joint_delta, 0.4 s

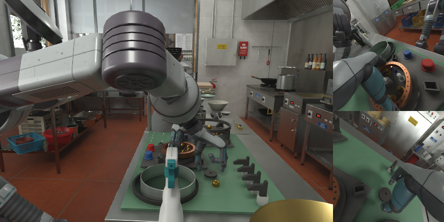R joints 139 28 -122 107 -124 63 -80, 777 -34 54, 0 0 -100, 99 -12 0, 41, tips 21 15 153, 22 101 155, 8 54 93. L joints 113 50 -88 98 119 -71 -71, 675 152 60, -1 -1 -100, 37 93 -1, 119, tips 23 29 144, 30 -141 147, 6 -140 150. Torso joints 363. Camera 530 -848 466, 8 97 -22, 100 -9 1

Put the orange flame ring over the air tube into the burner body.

R500500500501500500501501t500500500i500500500m500500499 L493500500500495504497500t495490503i499523507m501514502
